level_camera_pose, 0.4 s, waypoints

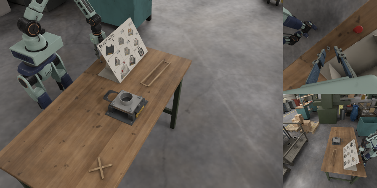R -314 1072 1450, 1 100 1, 77 -1 64, 37. Base. Camera 1140, -1 72 69, 100 1 0
R421768613501600501577499564037 B500500500

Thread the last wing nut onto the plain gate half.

R420775611501600501579499562037
